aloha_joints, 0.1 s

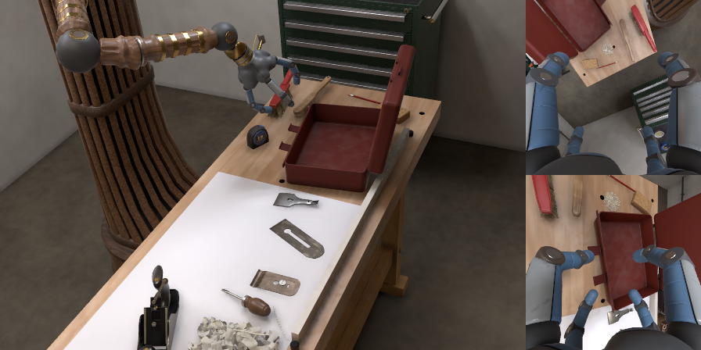R joints 54 81 -107 115 60 -47 110, 700 -121 222, 39 40 -83, 76 -65 5, 99, tips 0 -60 179, 60 0 178, 0 59 179, -60 0 179. L joints -35 107 88 75 -105 -96 -24, 796 266 539, 0 -1 -100, -95 -30 0, 195, tips 0 110 179, 110 0 179, 0 -110 179, -110 0 179. Torso joints 536. Camera 1497 -1628 1215, -41 68 -61, 89 45 -9
[-0.609, 1.874, 1.536, 1.313, -1.839, -1.681, -0.418, 1.00, 0.000, 0.110, 0.179, 0.110, 0.000, 0.179, 0.000, -0.110, 0.179, -0.110, 0.000, 0.179, 0.950, 1.407, -1.866, 2.011, 1.043, -0.824, 1.924, 0.51, 0.000, -0.060, 0.179, 0.060, 0.000, 0.178, 0.000, 0.059, 0.179, -0.060, 0.000, 0.179, 0.536]

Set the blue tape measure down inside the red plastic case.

[-0.608, 1.874, 1.537, 1.313, -1.838, -1.681, -0.418, 1.00, 0.000, 0.110, 0.179, 0.110, 0.000, 0.179, 0.000, -0.110, 0.179, -0.110, 0.000, 0.179, 0.986, 1.405, -1.929, 2.056, 1.069, -0.830, 1.854, 0.51, 0.000, -0.059, 0.179, 0.060, 0.000, 0.178, 0.000, 0.059, 0.179, -0.060, 0.000, 0.179, 0.537]
